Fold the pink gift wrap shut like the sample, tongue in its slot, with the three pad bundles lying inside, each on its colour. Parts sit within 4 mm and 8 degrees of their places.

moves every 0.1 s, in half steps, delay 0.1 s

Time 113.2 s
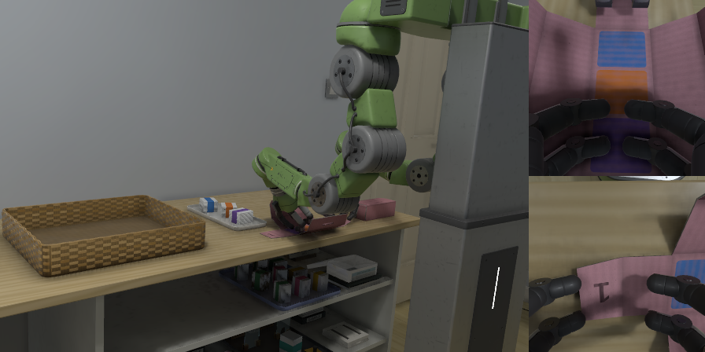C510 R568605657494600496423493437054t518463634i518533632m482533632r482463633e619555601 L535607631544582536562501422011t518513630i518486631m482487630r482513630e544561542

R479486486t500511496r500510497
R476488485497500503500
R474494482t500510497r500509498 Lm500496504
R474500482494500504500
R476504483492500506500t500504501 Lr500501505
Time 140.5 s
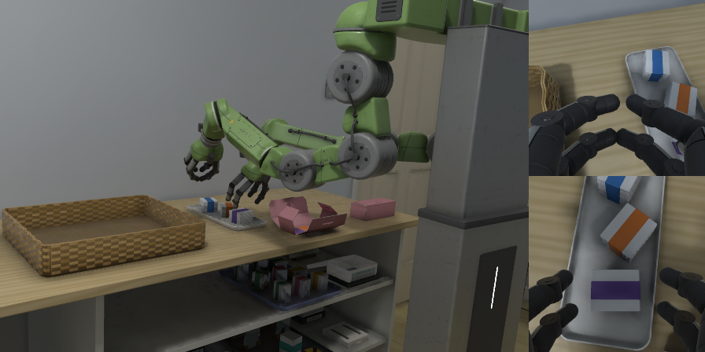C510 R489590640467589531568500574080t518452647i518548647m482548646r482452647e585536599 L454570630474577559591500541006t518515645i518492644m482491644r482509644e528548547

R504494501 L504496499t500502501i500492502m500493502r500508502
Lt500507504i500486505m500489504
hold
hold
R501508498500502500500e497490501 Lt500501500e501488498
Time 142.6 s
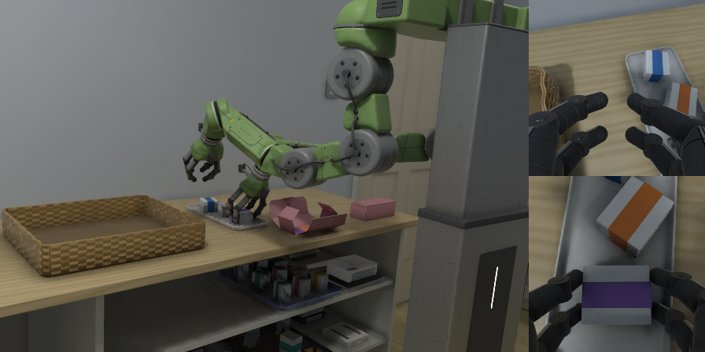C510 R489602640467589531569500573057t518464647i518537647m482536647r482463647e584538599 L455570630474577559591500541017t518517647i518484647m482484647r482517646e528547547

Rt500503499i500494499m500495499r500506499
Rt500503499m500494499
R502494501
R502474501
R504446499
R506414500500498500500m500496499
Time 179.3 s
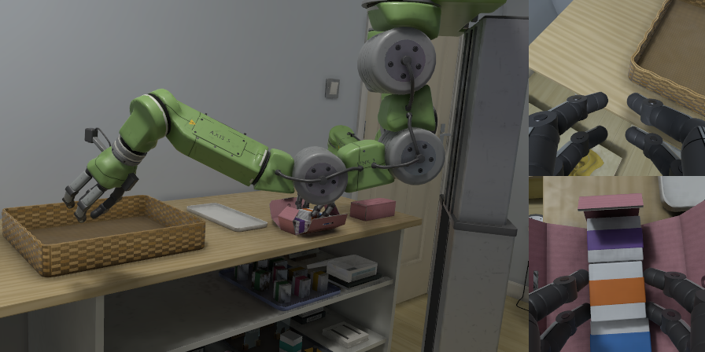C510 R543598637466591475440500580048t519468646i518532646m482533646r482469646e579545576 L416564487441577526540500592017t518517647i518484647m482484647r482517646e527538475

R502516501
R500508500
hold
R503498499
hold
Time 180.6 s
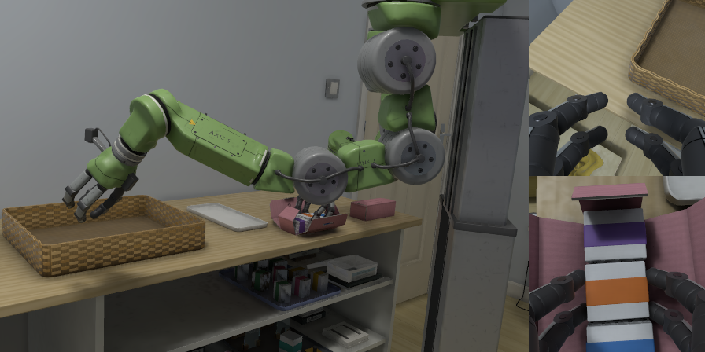C510 R543600637466591475440499580056t519464646i518536646m482537646r482465646e579546576 L416564487441577526540500592017t518517647i518484647m482484647r482517646e527538475

hold
hold
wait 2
R500498500
R500490500
R503478499
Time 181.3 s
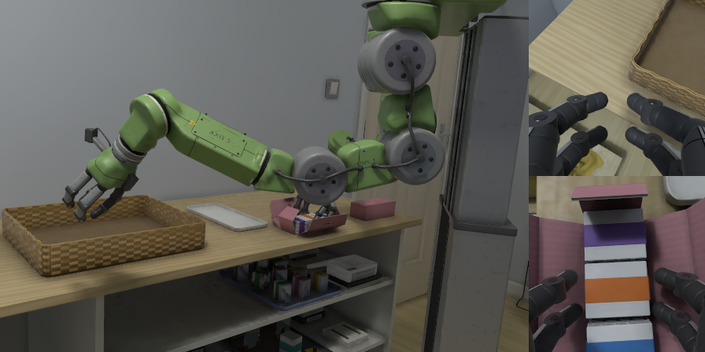C510 R543600637466591475440499580070t519457646i518543646m482543646r482457646e579546576 L416564487441577526540500592017t518517647i518484647m482484647r482517646e527538475

R503462499
R503452499
R501456498
R501460498497502501500
R501448498495510507500e501480503
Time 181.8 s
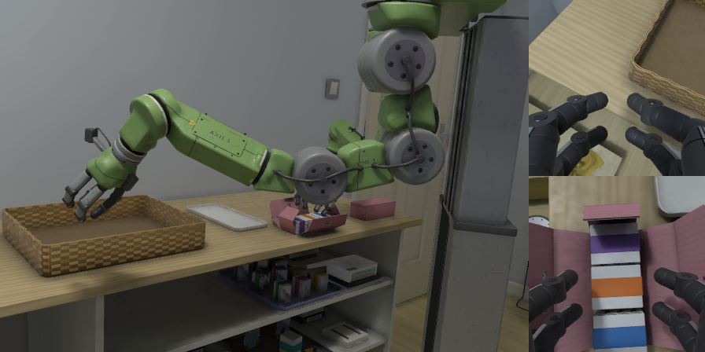C510 R543590636466591476440499580070t519457646i518543646m482543646r482457646e579540577 L416564487441577526540500592017t518517647i518484647m482484647r482517646e527538475

R501436498492516510500e502484501
R499446497492516510500e500488500
R499464497493514508500e501492498
R501480498496508505500
hold
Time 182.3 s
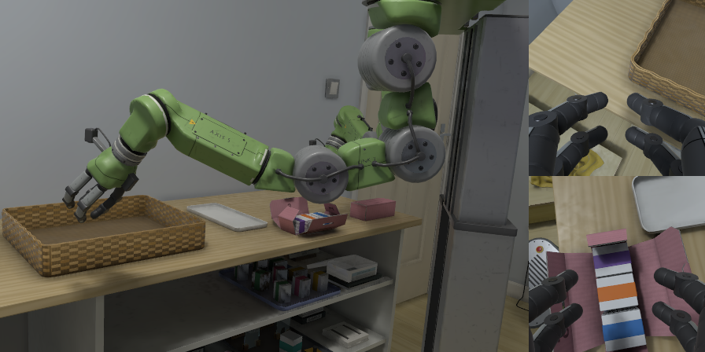C510 R542577636457587476451500587070t519457646i518543646m482543646r482457646e580537576 L416564487441577526540500592017t518517647i518484647m482484647r482517646e527538475

hold
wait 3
R503500499
R504502499
hold
hold
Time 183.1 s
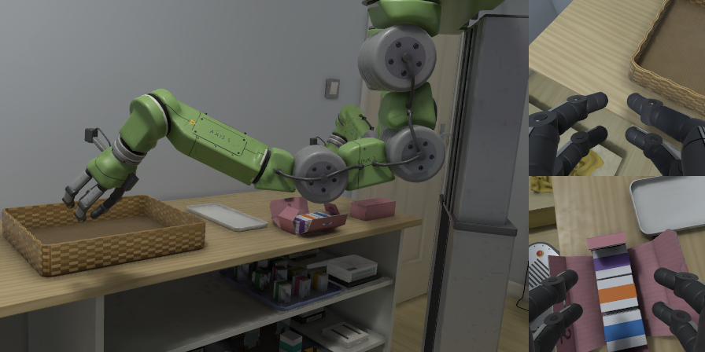C510 R542577636456587476451500587070t519457646i518543646m482543646r482457646e580537576 L416564487441577526540500592017t518517647i518484647m482484647r482517646e527538475

hold
B500499497
B499497489
B499493477
B498489465
B498486454
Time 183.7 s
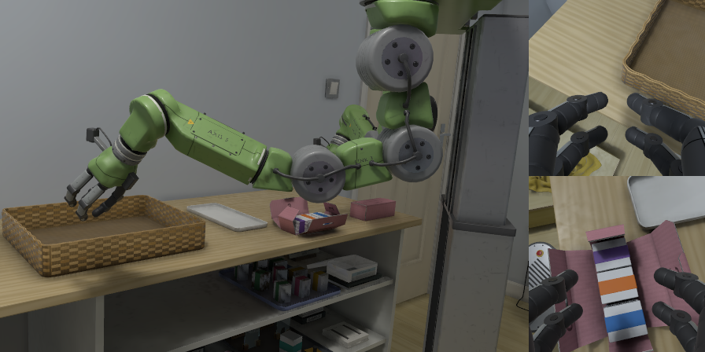C510 R549577639455587478455500589070t519457646i518543646m482543646r482457646e584537579 L416564497442577529544500590017t518517647i518484647m482484647r482517646e525538482

B497483445
B496481437
B495479430
B495478425
R503498499 B495477423
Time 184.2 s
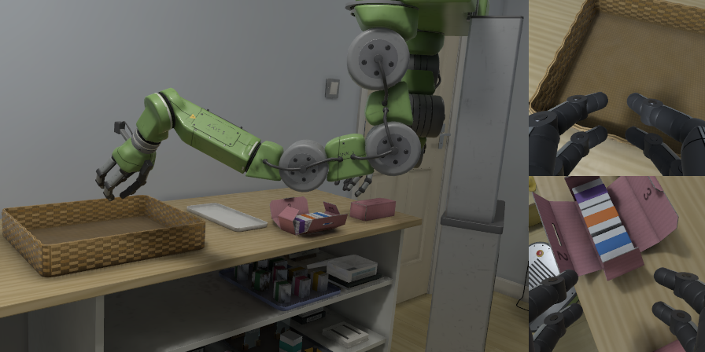C510 R582577655451587488477500597070t519457646i518543646m482543646r482457646e604537588 L420564546451577541564500577017t518517647i518484647m482484647r482517646e523538507

B495476423
B495477424
B495478427
B496480433
B496482440
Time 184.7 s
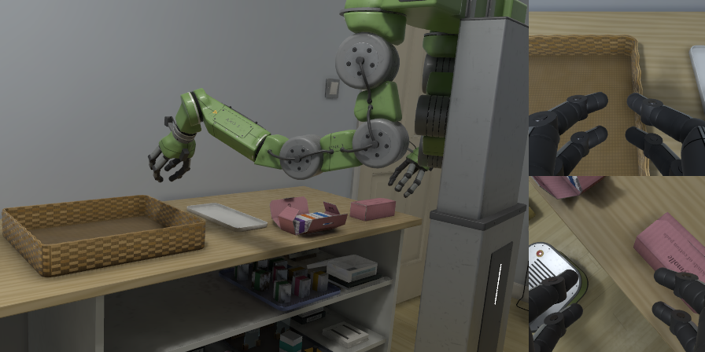C510 R626577662450586502505500600070t519457646i518543646m482543646r482457646e628536592 L440564604464577553583500556017t518517647i518484647m482484647r482517646e528538536

B497485449
B498488459
B499491470
B499495483
hold
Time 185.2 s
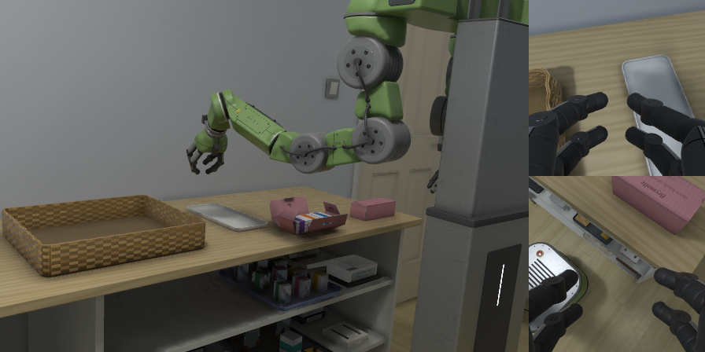C510 R651577661451586510521500598070t519457646i518543646m482543646r482457646e640537591 L459564632473577558591500542017t518517647i518484647m482484647r482517646e534538550

hold
R495498520501496496500t500501500i500498500m500499500r500501500 L513502500497506503500 B500500500
R492500546503490492500t500507500i500493500m500493500r500507500 L533504510493516508500
R486502576503484491500t500512500i500488500m500488500r500512500 L558508521487526512500
R476504596507480487500t500512500i500488500m500488500r500512500 L579512528483534517500
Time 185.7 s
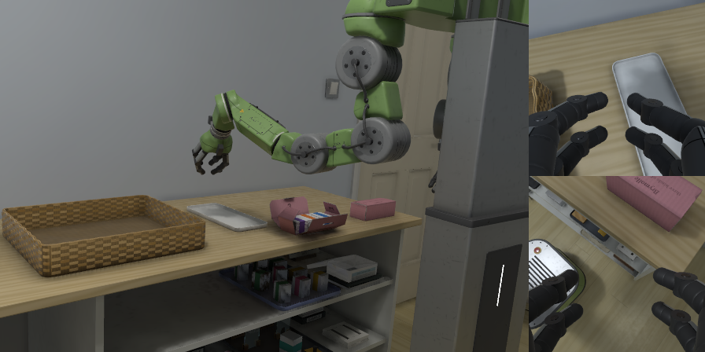C510 R650577667454588509516498599062t519461646i518539646m482540646r482460646e643538598 L463565634474578557594505535017t518517647i518484647m482483647r482517646e536538550

R459504598510476484500t500512500i500488500m500488500r500512500 L587514531481540519500
R440502589510474484500t500512500i500489500m500488500r500512500 L585516530481542519500
R422500574512476485500t500512500i500489500m500488500r500512500 L583514530481540519500
R410500561514476486500t500502500i500499500m500499500r500501500 L584514528481540519500
R402502548514476486500t500504499i500494499m500494499r500506499 L584514528481540517500
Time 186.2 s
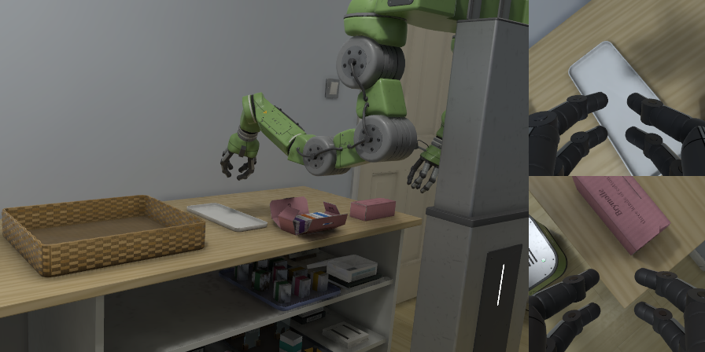C510 R636579691464593506493491599026t519480646i518522646m482522646r482478647e643540615 L487569643480584551597526497017t518517647i518484647m482483647r482517646e543540552

R397502533515476486500t500502500i500499500m500498500r500502500 L582514525481540517500
R391502518517476489500t500504500i500496500m500496500r500505500 L576516514481542519500
R390502505516474491500i500497501m500497501 L561520494478546520500
R391502489516474491500i500499500m500498500 L529524461478544520500
R392502476516476491500t500504499i500495498m500494498r500506498 L496526433481540519500
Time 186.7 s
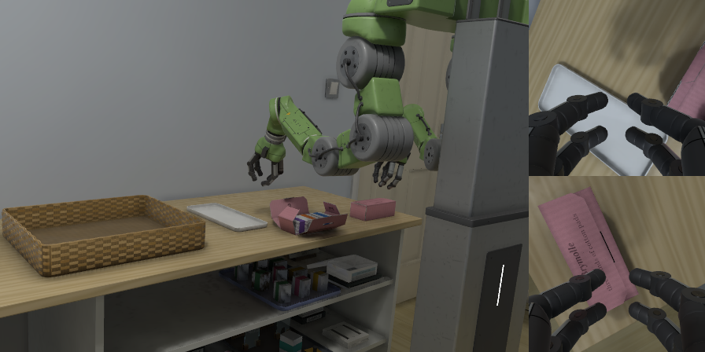C510 R607580698474596511468481593020t519483646i518518646m482518647r482482646e633544617 L506574646482589541581537454017t518517647i518484647m482484647r482517646e548541551

R397502461515476493500t500501500i500499500m500498500r500501500 L479528416483538517500
R401504450517476495500t500503499i500494499m500494499r500505499 L475528415484534515500
R410504436516476497500t500498501i500500501m500502501r500498501 L483532422488528517500
R421504425516476497500i500501501 L496534433496524518500
R437504414518476498500t500498501m500503501 L513538445505516517500
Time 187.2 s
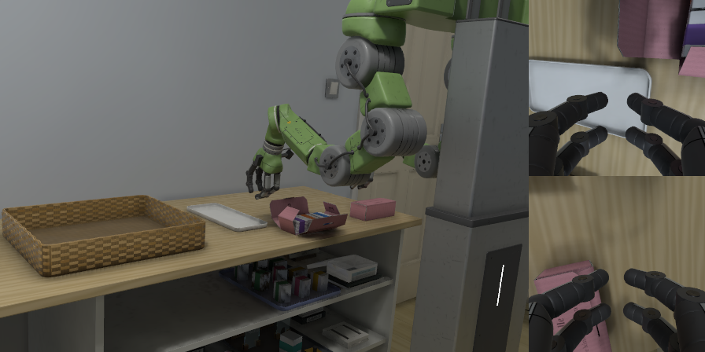C510 R581581685476595520447470579014t519485646i518515646m482514646r482485646e628548606 L501583625479591535555541427017t518517647i518484647m482483647r482517646e554545537

R452508408517478500500 L524540458512506515500
R470524413519484507500 L531540467514502514500
R485540424521488514500 L533538474517500512500
R498550442523492519500 L534538476519500511500
R505556457524498523500 L533538478519500511500
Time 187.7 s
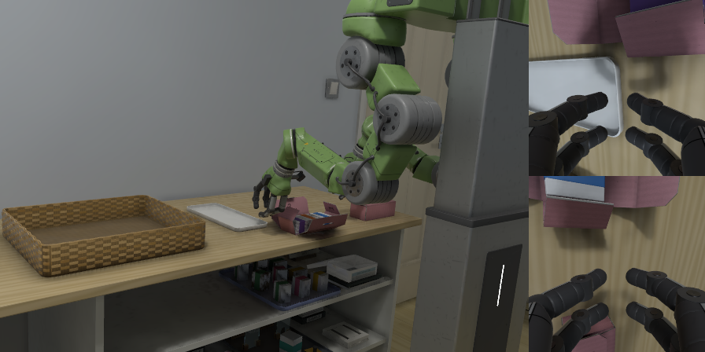C510 R571588664468589533438454563017t519483647i518517647m482517647r482484646e641555585 L508593616470583547545556430017t518517647i518484647m482483647r482517646e565550517

R508558465523500525500 L532538475519500513500
R509554469524500523500 L532536477517500511500
R507544475519500518500 L526530482514500509500
R504532482514500514500 L517520489511500506500
R503518491507500509500 L508510494
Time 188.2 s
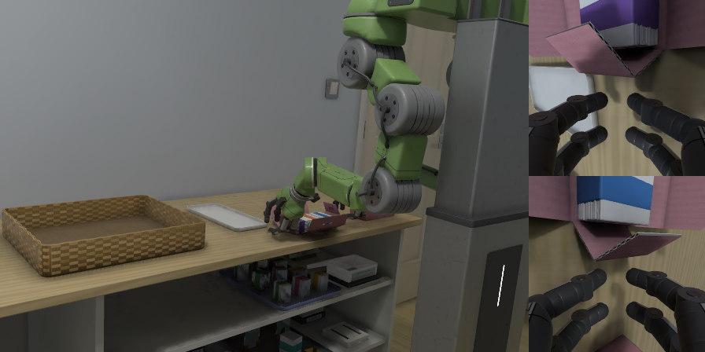C510 R572601656452573549448432551017t519483647i518517647m482517647r482484646e656557569 L516602610462572558539569439017t518517647i518484647m482483647r482517646e569550503

L503502499502500501500
hold
hold
hold
R500500500
R497502501 L497500501
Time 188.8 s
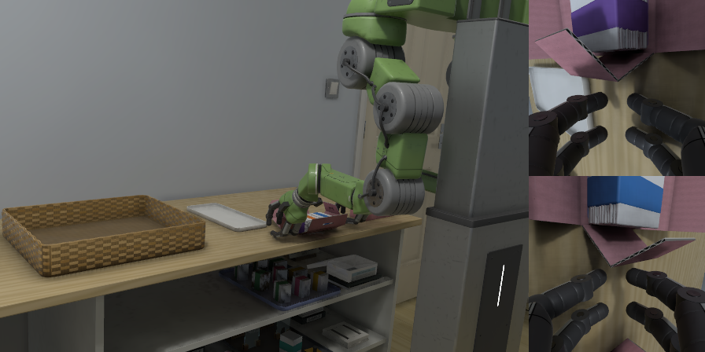C510 R572602655450571550450429550017t519483647i518517647m482517647r482484646e657557568 L516602610462571559538571440017t518517647i518484647m482483647r482517646e569550502

hold
R499500502
hold
L500500500
hold
R496500494 L506500502
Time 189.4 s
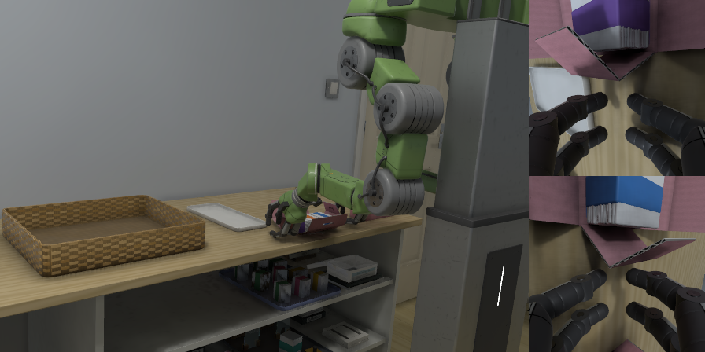C510 R572602655450571550450429550017t519483647i518517647m482517647r482484646e657557569 L516603610462571559538571440017t518517647i518484647m482483647r482517646e569550503

R488502487 L514498507
R485500484 L517496511e487506495
R483496483e504502506 L516496510e488512498
R482494485e506496513 L514496509e490510499
R482492485e504496512 L513494511e489508500
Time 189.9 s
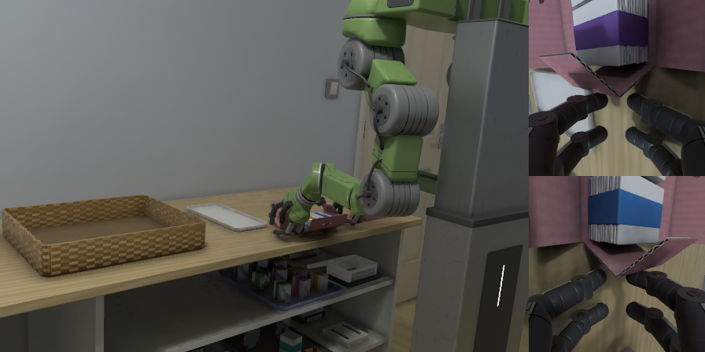C510 R568602652450571550450429550017t519483647i518517647m482517647r482484646e659557571 L519602612462571559538571440017t518517647i518484647m482483647r482517646e566552502

R486494486e502498505 L513496511e490510503
R489494490e501498504 L512496508e491510501
R490496492e501496504 L510494508e493508502
R493498495 L507498505
R497500497
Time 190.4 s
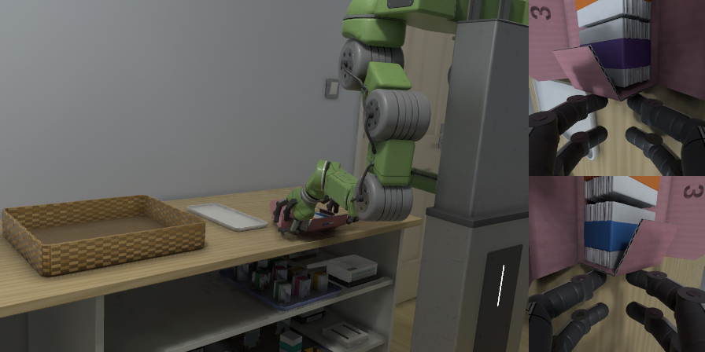C510 R565601649450571550450429550017t519483647i518517647m482517647r482484646e659556573 L522601615462571559538571440017t518517647i518484647m482483647r482517646e564554503

L502500501
R503500503 L497500497
R512502508 L488502492
R521504514 L482504485
R524504517 L479504482
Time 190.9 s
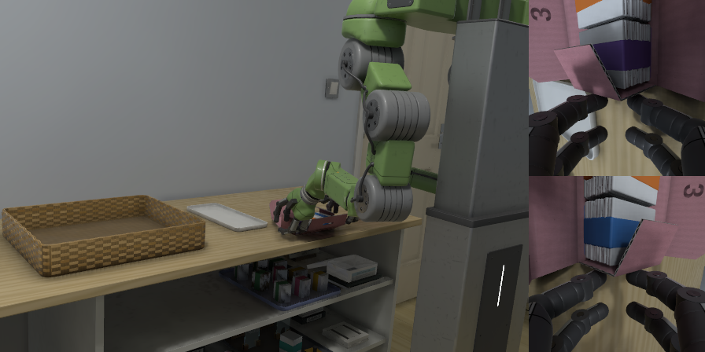C510 R566601650450571550450429550017t519483647i518517647m482517647r482484646e659556572 L521601614462571559539571440017t518517647i518483647m482483647r482517646e566553503

R518504515 L483504483
R510502508
L498500499
hold
hold
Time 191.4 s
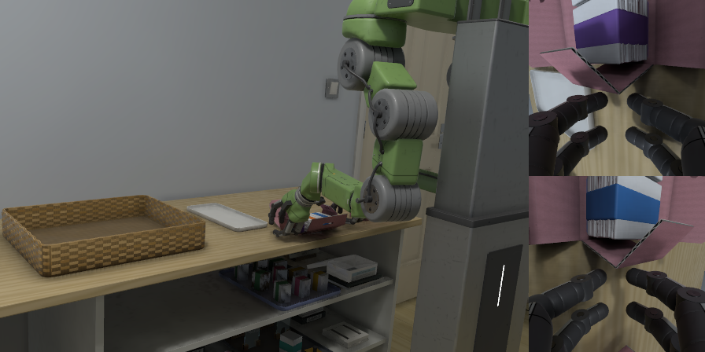C510 R570602653450571550450429550017t519483647i518517647m482517647r482484646e658556570 L518602611462571559538571440017t518517647i518483647m482483647r482517646e568553502

R504498495 L496478494496500499500t500495500i500505500m500505500r500495500
R510496491 L488454492492498493500
R519492483 L481430500485486482500t500495500i500505500m500505500r500495500
R527490478 L478416513480470472500t500495500i500505500m500505500r500495500
R533488474500502500500e532488471 L485428537479448463500t500495500i500505500m500505500r500495500e446500621
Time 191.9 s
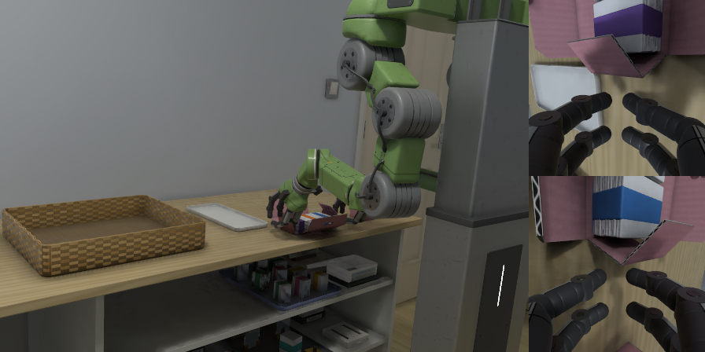C510 R572601650450571550450429550017t519483647i518517647m482517647r482484646e662554567 L515591611465578551549562439007t518511647i518488647m482488647r482512647e566551511

R538486471e536488466 L491448561482430455500t500495500i500505500m500506500r500495500e437484647
R539486467e536484464 L495458573483420453500t500495500i500505500m500506500r500495500e440460655
R539486467e536484464 L497462573485418454500t500496499i500506498m500506498r500494498e444440650
R538488465e537484467 L499466574485418454500t500485492i500522488m500521488r500479489
R533488461498502499500e542484477 L504470578486420457500t500490495i500516493m500515493r500485493
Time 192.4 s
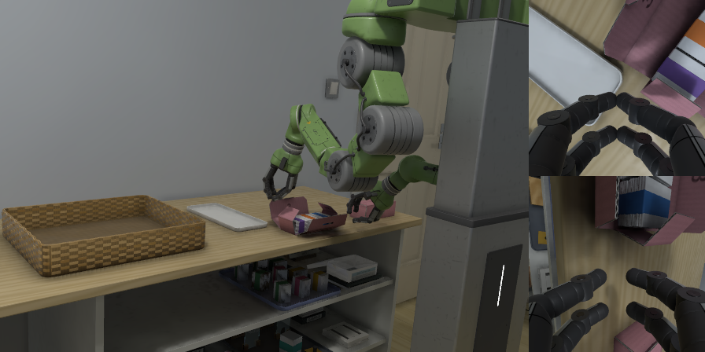C510 R583597642451571551450429550017t519483647i518517647m482517647r482484646e672550557 L513579627479596518595524483000t518506647i518493647m482494647r482507647e550540550

R521492452498504499500e559482508 L516478586491430467500t500496499i500506498m500505498r500494498
R508498448497506497500e570488548 L530490594493440478500t500497499r500495498
R495500449497506497500e563500591 L541496598496450488500m500505498r500495498
R483502452497508497500e540510612 L547500600496456492500t500497498
R478504456496508499500e510516610 L548504598498458495500i500506498r500495498
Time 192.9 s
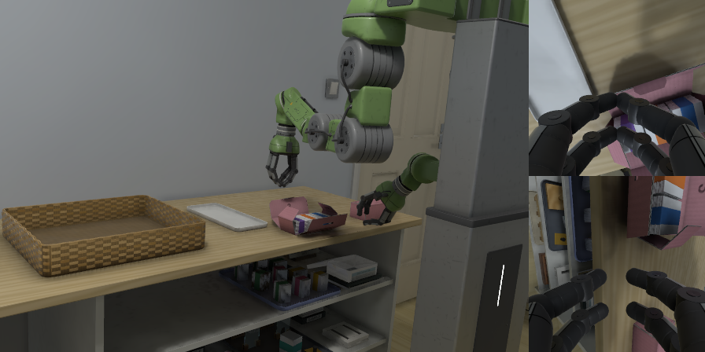C510 R586596629454573551451431554017t519483647i518517647m482517647r482484646e687548573 L521575651496600503593502538000t518506647i518493647m482494647r482507647e544523579

R472504458496508499500 L543508592499460496500m500505498
R469504463498506499500e484512545 L534530570499470496500i500505497e504486565
R469504468499504497500e464524547 L523550542501480498500m500504497e503504529
R470506472e476518525 L513562517503490499500r500496497e505524517
R469504478500502500500 L506566502t500497498r500496498
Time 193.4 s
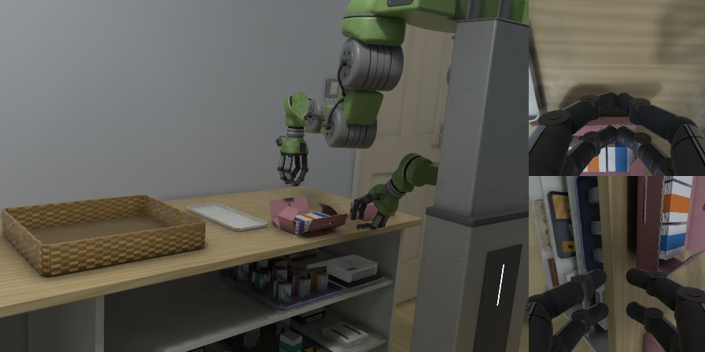C510 R578597620458574552454433558017t519483647i518517647m482517647r482484646e681553591 L530582670500600499578500562000t518506647i518494647m482494646r482506647e545519595

R471502485e468520507 L501566496e501520498
R475502487e482516502 L500566494e501532496
R484502492 L499552496i500504498
R491502495 L501536496
R495500496 L501516496
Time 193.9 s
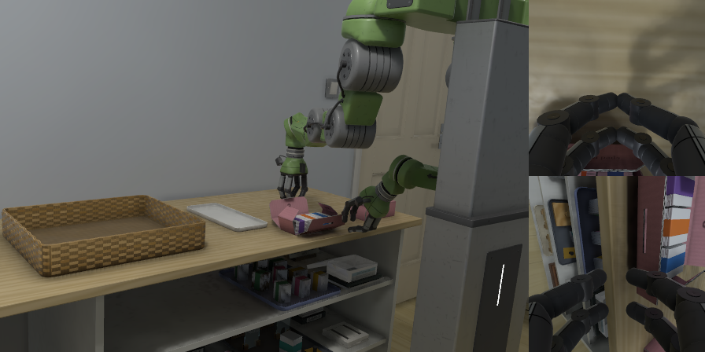C510 R572598617458574553454433558017t519483647i518517647m482517647r482484646e675556592 L530597670500600500578500562000t518506646i518494646m482494646r482507646e545526595

hold
hold
hold
L499500497t500498498
hold
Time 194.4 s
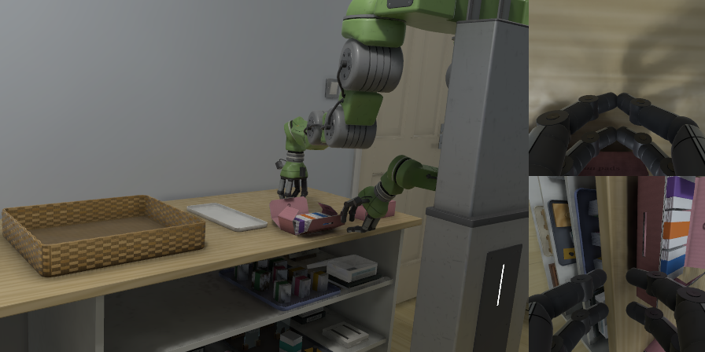C510 R572598617458574552454433558017t519483647i518517647m482517647r482484646e675556592 L530599670500600500578500562000t518506646i518494646m482494646r482507646e545526595

R501498496 Lt500498499
Lm500504498r500497498
R499498496
hold
hold
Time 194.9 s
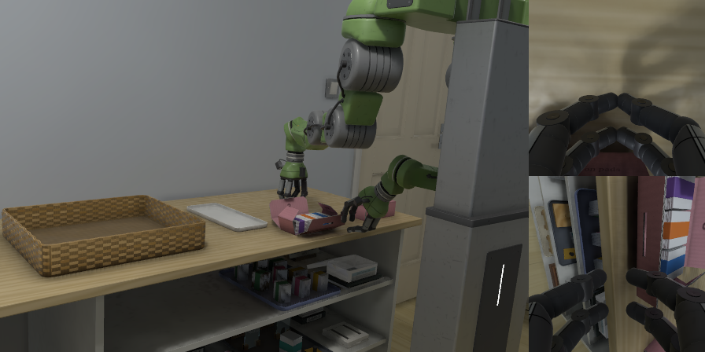C510 R572598617458574552454433558017t519483647i518517647m482517647r482484646e675556592 L530599670500600500578500562000t518507646i518494646m482494646r482507646e545526595

hold
R495500507e495490490 L508510490495500496500m500503499e500488506
R489500513501500498500 L516520480490500492500
R486498516 L520518473490500492500
R486494516 L520514467490500492500
R483486517 L518498474492500493500
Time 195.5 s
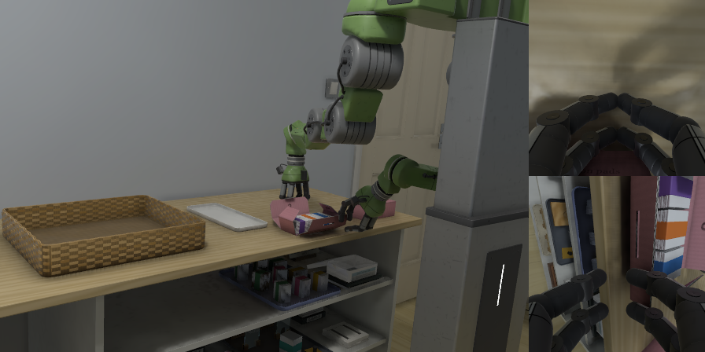C510 R570598620459575553454433558017t519483647i518517647m482517647r482484646e672556589 L534603666505600494578500562000t518507646i518494646m482494646r482507646e545525595

R482484521 L513486481492500493500e499496502
R479484524 L512484483490500492500e498496506
R477484528 L513488481490500492500e497494508
R477488530502500501500 L513492481490500492500e498492506
R475494527503500503500 L514494479492500493500e499494502
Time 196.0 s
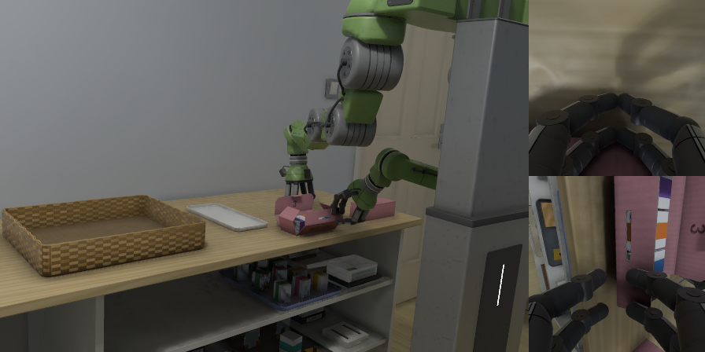C510 R564594627459574553454433558017t519483647i518516646m482516647r482484646e665558584 L538600661511598485578500562000t518507646i518494646m482494646r482507646e545524595

R475500527503500503500 L514502478493500495500i500503499e501500496
R475504527503500503500 L514508478495500496500e503506491
R478510526503500503500 L512510483
R481512523505500504500i500502501m500502501 L508510488
R486514514
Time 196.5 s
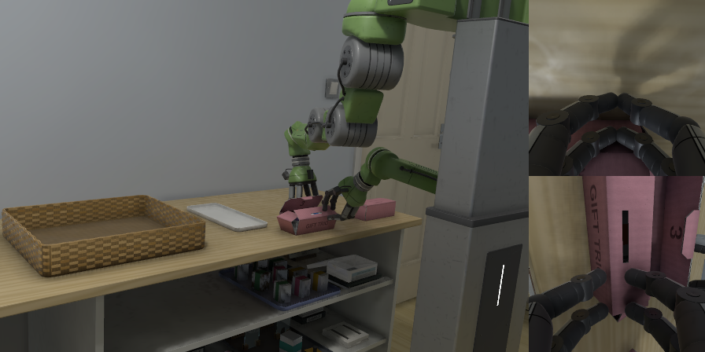C510 R558595635457572555456430556016t519483647i518516646m482516646r482484646e659560583 L541601656515597481578500562000t518507646i518494646m482494646r482507646e546525594

R493514508504500501500 L501502496
Ri500501500m500501500 L501500496
L501500498
R500504500502500501500 L490498511501500503500
R501504498503500503500 L479492524503500503500
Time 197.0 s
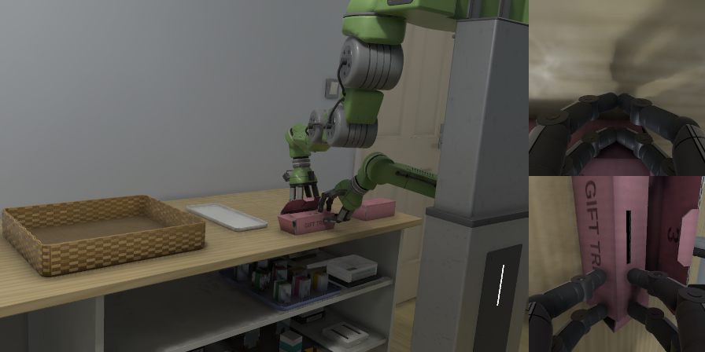C510 R557597637456570556457428555018t519483647i518518647m482518647r482483646e659561583 L541602656515597481578500562000t518507646i518494646m482494646r482507646e545525595

Ri500499500m500499500e506498500 L474480531506500502500e487490523
Re502496501 L474470531e488492521
Ri500498500m500498500 L482464519
L494460506498500499500
Ri500497500m500497500 L508466490493500495500
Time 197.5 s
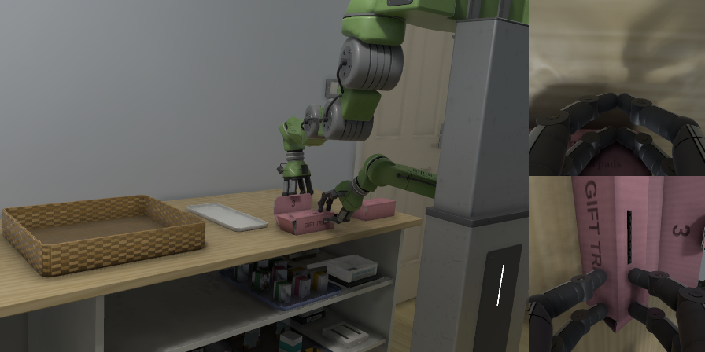C510 R557597637454568557458427554019t519483647i518518647m482518647r482483646e660560583 L536596663514598483578500562000t518507646i518494646m482494646r482507646e543520600

L516476478490500492500e499488502
Rm500497499e498500499 L518488474488500492500e499500502
Ri500497499m500497499 L517496476486500491500e497494508
L510498484490500492500
Ri500497499m500496499
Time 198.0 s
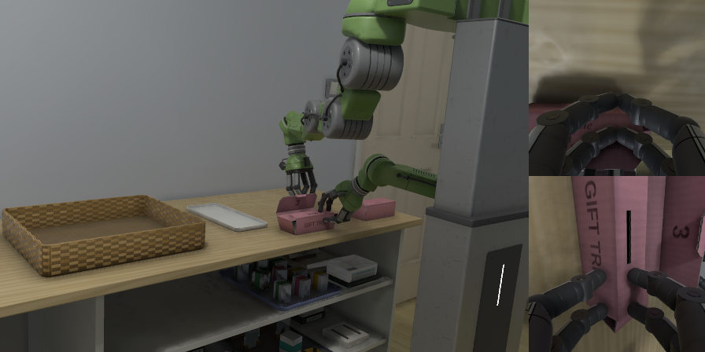C510 R557597637454568557458427554018t519483647i518518647m482518647r482483646e660560583 L540591658520594474578500562000t518507646i518494646m482494646r482507646e542518601

Ri500496499
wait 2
Rt499501499
Rm500496498r500501500 L501500496
Ri500496498
L499500496
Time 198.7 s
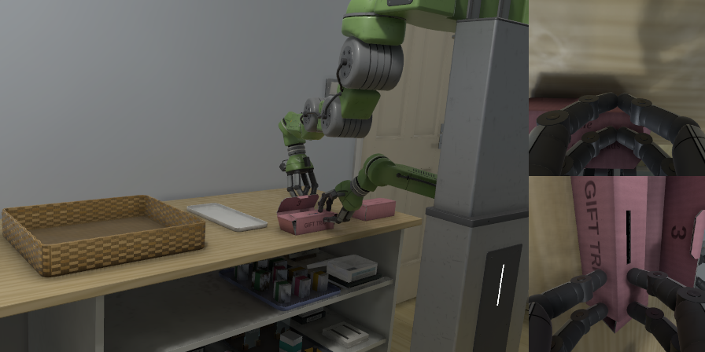C510 R557597637454568557458427554018t518484646i518517647m482517646r482483647e660560583 L540591658521594473578500562000t518507646i518494646m482494646r482507646e542518601

Rm500496499
Rt501500500i500496499
Rt501501500i500495499r500504499 Lt500497499i500504499
R501504498502500501500t501503499i500494498m500494498r500506498 L505500493
R501504496509500505500 L508500488497500497500i500504498
R504506495516500510500e510498501 L512500483494500494500i500504498e500506500
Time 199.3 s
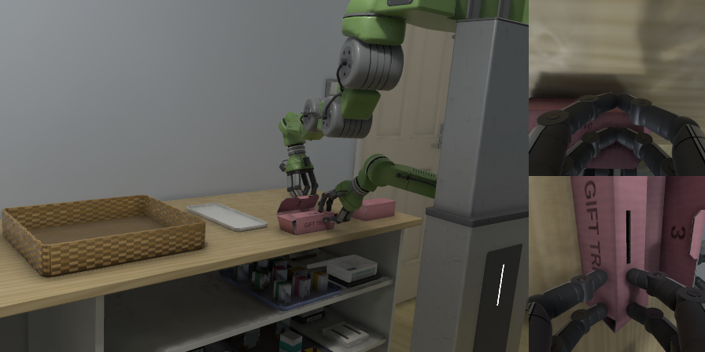C510 R557597637454567558458426553015t519485646i518516646m482516646r482483646e661560583 L540591657522594473578500562000t518506646i518494647m482494646r482507646e542518600

R505506493520500516500e514496503 L513500481492500493500e500508500
R507508492525500520500m500496499e520496505 L511502483493500495500e500504500
R508510490530498523500e521496507 L508500488495500496500e499500502
R508510488532498524500 L506500489
R508510488532498524500 L506498489r500497499
